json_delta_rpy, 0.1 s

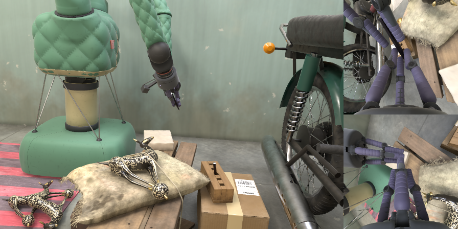R 490 -279 454, 20 61 -77, 84 -50 -18, 26. L 505 -245 425, 30 -78 -55, -92 -9 -38, 15. Camera 547 -1418 706, -5 96 -27, 100 7 5

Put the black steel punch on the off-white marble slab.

{"right": {"grip": 0.33}, "left": {"grip": 0.00}}
